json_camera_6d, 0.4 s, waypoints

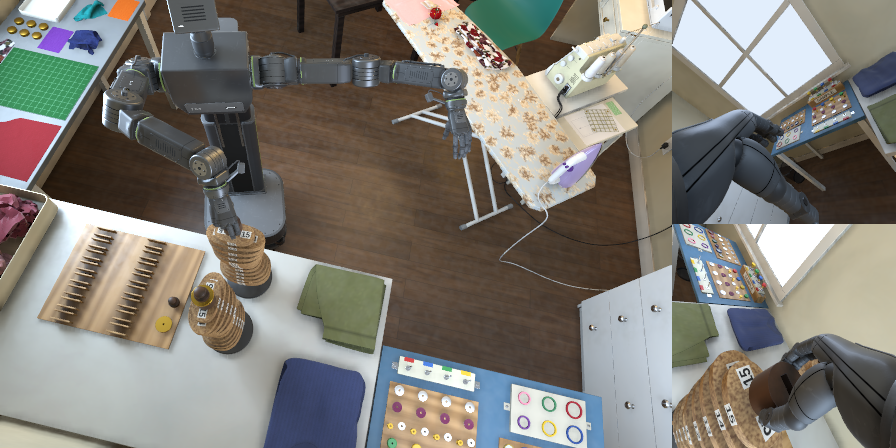R -290 1 1169, -9 42 90, 34 87 -37, 47, tips 13 8 104, 20 68 105, 6 69 105, -9 36 47, -18 36 42. L 367 -249 1340, -2 67 74, -22 -73 65, 81, tips 13 10 103, 18 -89 104, 3 -90 105, -11 -90 102, -24 -88 86. Base. Camera 1569, 8 -42 -90
{"right": {"position": [-0.290, 0.001, 1.169], "rotation": [0.936, -0.274, 0.223, 0.341, 0.865, -0.368], "gripper": 0.047, "thumb": [0.013, 0.008, 0.104], "index": [0.020, 0.068, 0.105], "middle": [0.006, 0.069, 0.105], "ring": [-0.009, 0.036, 0.047], "little": [-0.018, 0.036, 0.042]}, "left": {"position": [0.367, -0.249, 1.340], "rotation": [-0.976, 0.151, -0.159, -0.219, -0.727, 0.650], "gripper": 0.081, "thumb": [0.013, 0.010, 0.103], "index": [0.018, -0.089, 0.104], "middle": [0.003, -0.090, 0.105], "ring": [-0.011, -0.090, 0.102], "little": [-0.024, -0.088, 0.086]}, "base": [0.000, 0.000, 0.000]}

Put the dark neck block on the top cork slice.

{"right": {"position": [-0.292, 0.012, 1.193], "rotation": [0.936, -0.274, 0.222, 0.341, 0.866, -0.367], "gripper": 0.033, "thumb": [0.014, 0.024, 0.103], "index": [0.019, 0.059, 0.105], "middle": [0.005, 0.061, 0.103], "ring": [-0.009, 0.036, 0.046], "little": [-0.018, 0.035, 0.043]}, "left": {"position": [0.367, -0.249, 1.340], "rotation": [-0.977, 0.148, -0.156, -0.215, -0.733, 0.646], "gripper": 0.081, "thumb": [0.013, 0.010, 0.103], "index": [0.018, -0.089, 0.104], "middle": [0.003, -0.090, 0.105], "ring": [-0.011, -0.090, 0.102], "little": [-0.024, -0.088, 0.086]}, "base": [0.000, 0.000, 0.000]}
